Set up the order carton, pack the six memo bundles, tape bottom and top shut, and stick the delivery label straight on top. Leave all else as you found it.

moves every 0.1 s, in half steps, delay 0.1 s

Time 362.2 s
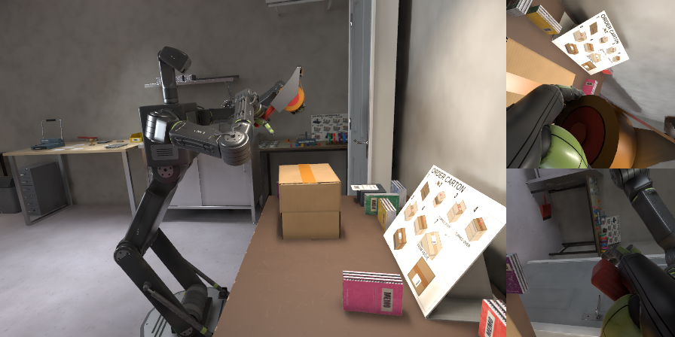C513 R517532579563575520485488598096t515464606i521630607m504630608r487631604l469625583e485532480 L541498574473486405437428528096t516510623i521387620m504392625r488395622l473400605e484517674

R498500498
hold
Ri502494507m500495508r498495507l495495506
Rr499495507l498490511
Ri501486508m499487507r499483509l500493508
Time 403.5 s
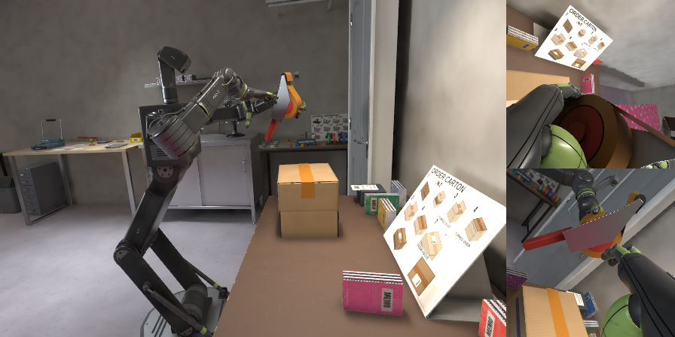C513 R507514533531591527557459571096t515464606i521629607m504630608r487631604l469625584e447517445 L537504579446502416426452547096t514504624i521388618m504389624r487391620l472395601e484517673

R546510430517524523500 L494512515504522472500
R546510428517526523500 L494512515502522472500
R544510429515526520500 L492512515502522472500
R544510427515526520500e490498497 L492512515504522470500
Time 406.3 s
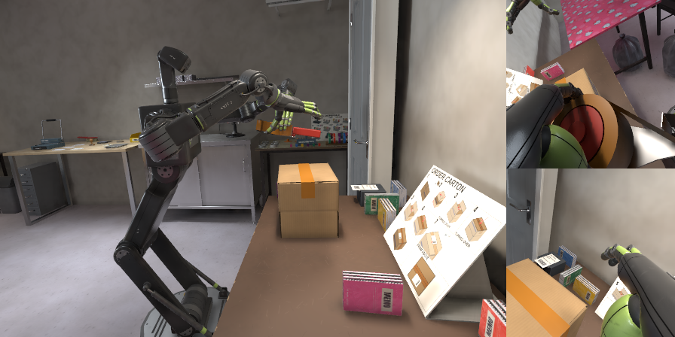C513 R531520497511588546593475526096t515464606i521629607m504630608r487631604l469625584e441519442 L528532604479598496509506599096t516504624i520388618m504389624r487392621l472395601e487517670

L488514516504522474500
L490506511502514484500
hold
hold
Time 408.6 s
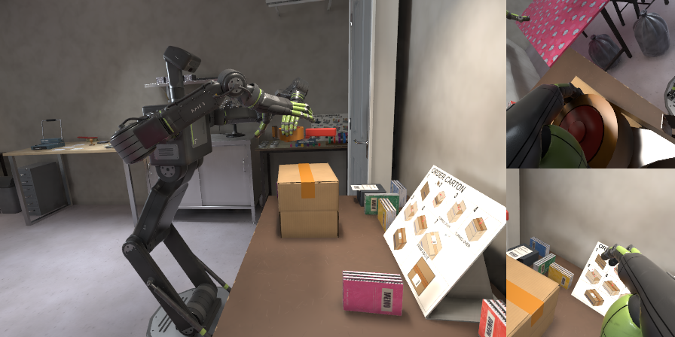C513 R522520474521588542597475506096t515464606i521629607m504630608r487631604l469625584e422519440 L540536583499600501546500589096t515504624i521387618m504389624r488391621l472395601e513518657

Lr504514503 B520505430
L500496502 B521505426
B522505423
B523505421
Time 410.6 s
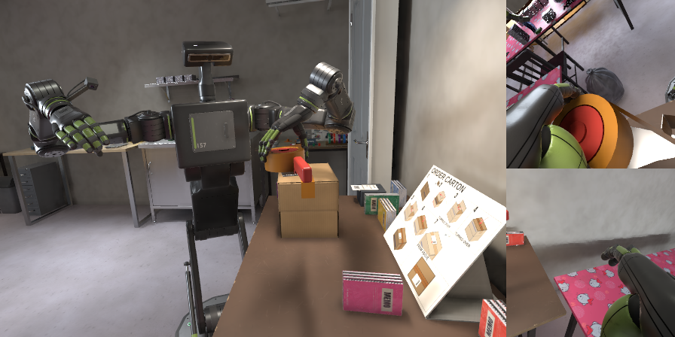C513 R416520415547588501550475417096t515464606i521629607m504630608r487631604l469625584e339518487 L521536450500600500600500500096t515504624i521387618m504389624r488391621l472395601e573518508

B507502477
Lt496464499r504515503 B504501485
B502500493
hold
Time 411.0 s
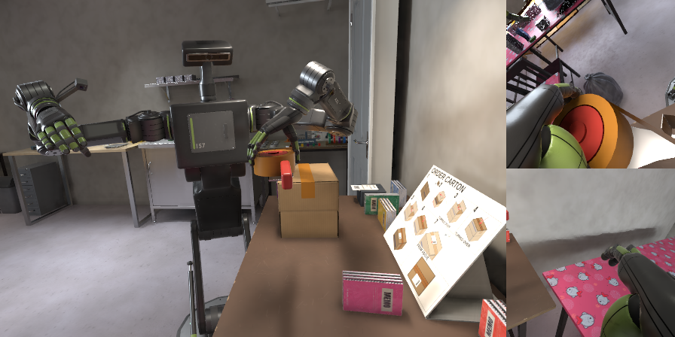C513 R407520415547588498544475414096t515464606i521629607m504630608r487631604l469625584e336518493 L514536442500600500600500493096t515504624i521387618m504389624r488391621l472395601e571518497

Lr504516504
hold
hold
L502506500i498515504r504515503
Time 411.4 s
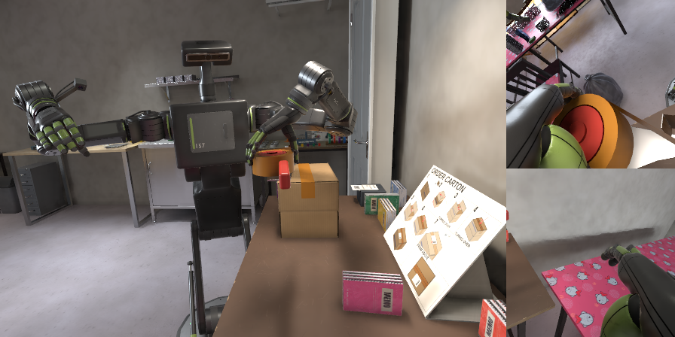C513 R407520416547588498543474414096t515464606i521629607m504630608r487631604l469625584e335518494 L514536442500600500600500493096t515504624i521387618m504389624r488391621l472395601e571518497

L501540494
L500578488500502500500
L502594484r504516504
L500596482500502502500
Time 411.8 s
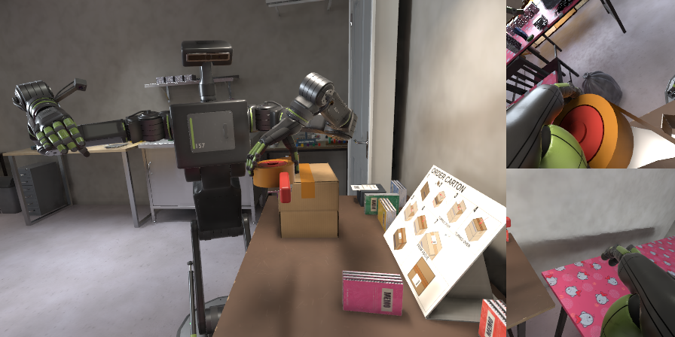C513 R407520416547588498544475414096t515464606i521629607m504630608r487631604l469625584e336519493 L514545440500600500600500492096t515504624i521388618m504389624r488391621l472395601e571523497

L500594482500502502500e490538499
L500596484500502500500e488532496
L500594484r504515503
L500596484
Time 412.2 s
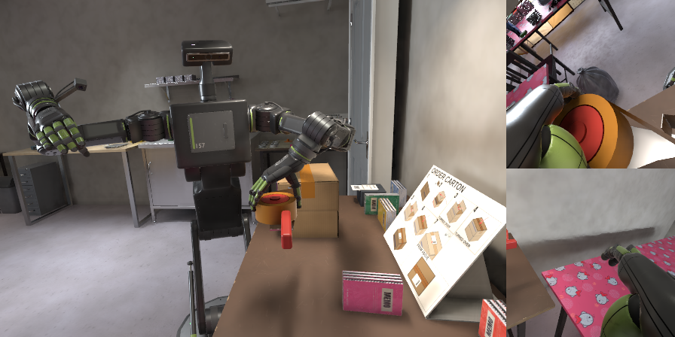C513 R407520415547588498543475414096t515464606i521629607m504630608r487631604l469625584e335518494 L514565436499600501600501491096t515504624i521388618m504389624r488391621l472395601e569532497

L500594488
L501596492500502500500r503516504
L501596496
L502594498
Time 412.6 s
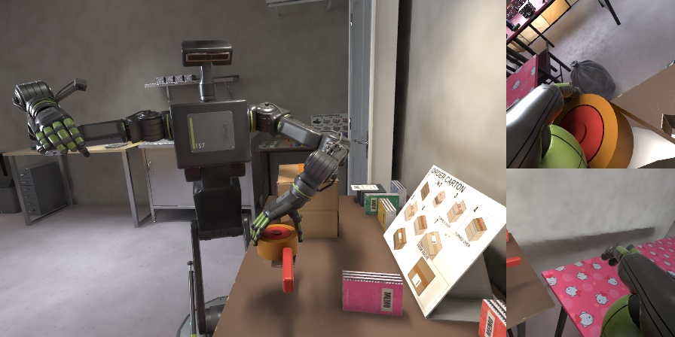C513 R407520416547588498543475414096t515464606i521629607m504630608r487631604l469625584e335518494 L514590433499600502599501490096t515504624i521388618m504389624r488391621l472395601e564541496

L500588500
L500580502r504515503e478528499
L501558504
L502536502
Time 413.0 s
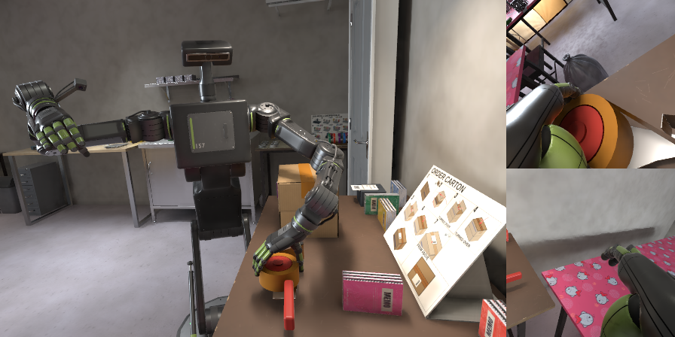C513 R407520415547588498543475414096t515464606i521629607m504630608r487631604l469625584e335519494 L514609432499600502599501490096t515504624i521388618m504389624r487391621l472395601e559550495

L502522502r504516504
L500516502
L500508502
hold
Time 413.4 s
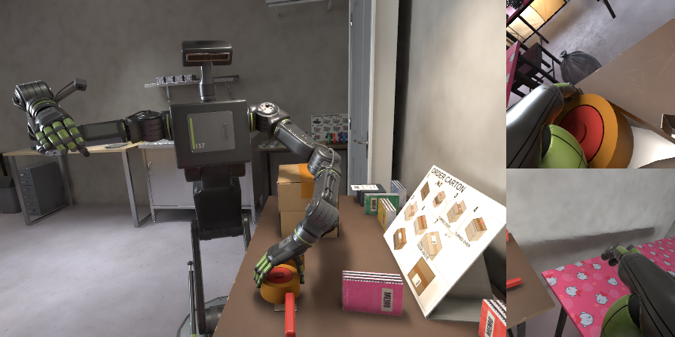C513 R407520416547588498543475414096t515464606i521629607m504630608r487631604l469625584e335519494 L514618432499600502599501490096t515504624i521388618m504389624r487391621l472395601e557552495

Lr504515503
hold
hold
Lr504517504
hold
L504500503
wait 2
L502502502
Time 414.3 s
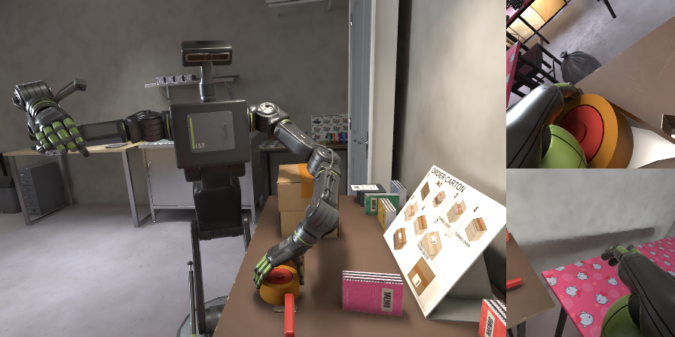C513 R407520416547588498543475414096t515464606i521629607m504630608r487631604l469625584e336519493 L514618432499600502599501490096t515504624i521388618m504389624r488391621l472395601e556553495

L502506502
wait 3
Lt498482502i499507503m500513503r502508502
Lt499500500i500500501m500500501r500500501
Lt500502500i500498499m500498499r500498499l500498499
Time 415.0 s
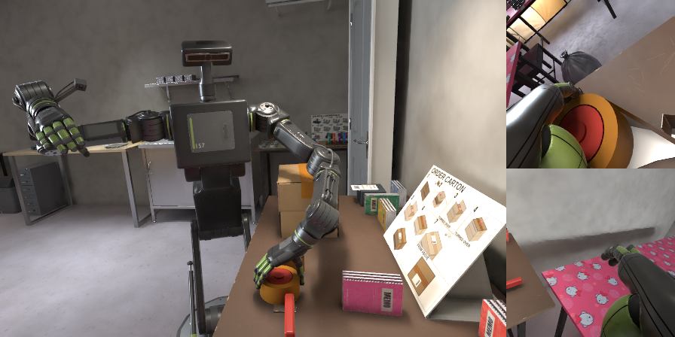C513 R407520416547588498543475414096t515464606i521629607m504630608r487631604l469625584e336519493 L514618432499600501599501490096t515505624i521387618m504388624r488390620l472395601e556553495

Lt500503500i500497497m500496497r500496498l500495497
Lt500510498i499490492m500493493r501494495l500490493
L502502502500500500500t500523488i499486489m500484485r501483486l498485486
Lt503530478i499487491m500489490r501486487l499489490
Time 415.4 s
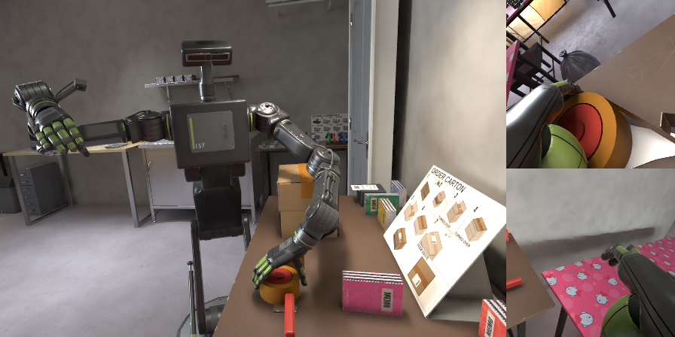C513 R407520415547588498543475414096t515464606i521629607m504630608r487631604l469625584e336519493 L514619432499600502599501490096t515513623i521379613m504382620r488384617l472388596e556553495

Lt499520485i500494496r500491492l499495495
Lt499507494r499498499l499496496
hold
Li500501501
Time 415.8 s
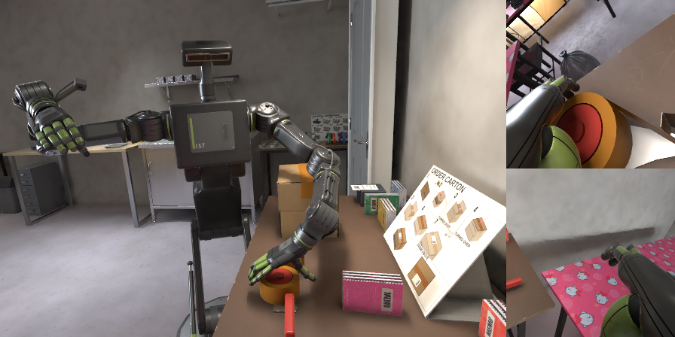C513 R407520416547588498543474414096t515464606i521629607m504630608r487631604l469625584e335519493 L514619432499600502599501490096t515535608i521370607m504373611r488372607l471379589e556553495

Li500504503
Li500504504
Li500503503
hold
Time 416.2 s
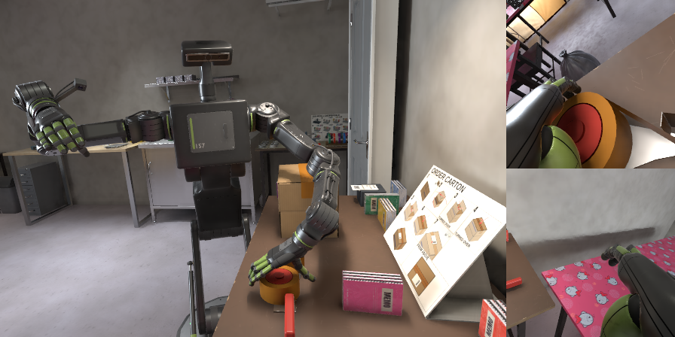C513 R407520416547588498543475414096t515464606i521629607m504630608r487631604l469625584e336519493 L514619432499600502599501490096t515533609i521373609m504373611r487372608l470378587e556553495

L501482504
L501452504
L502430502
L501422504
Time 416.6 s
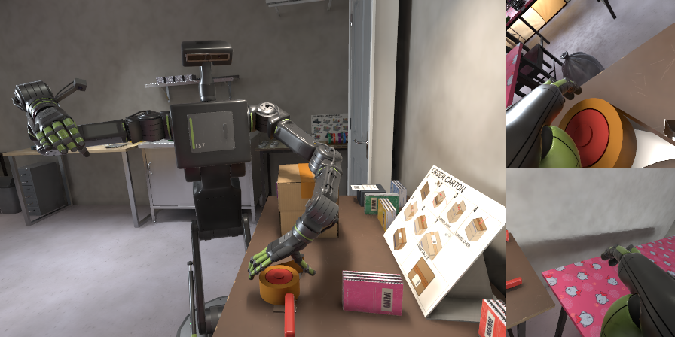C513 R407520415547588498543475414096t515464606i521629607m504630608r487631604l469625584e336519493 L514613432499600501599501490096t515533609i521374611m504373611r487372608l470378587e558551496

L501418506e522464499
L501412508e524460501
L500406512500498500500e524462503
L500402516e523464505
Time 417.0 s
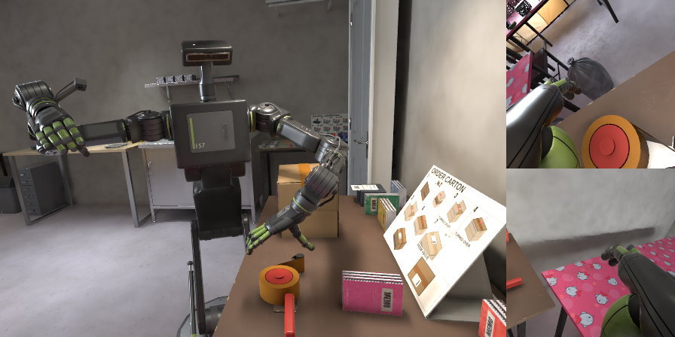C513 R407520416547588498543475414096t515464606i521629607m504630608r487631604l469625584e335518493 L514594433499600501599501490096t515533609i521374611m504373611r487372608l470378587e564544496

L501398518e520462503
L501400518500500500500e516460500
L501398518
L501400518500498500500
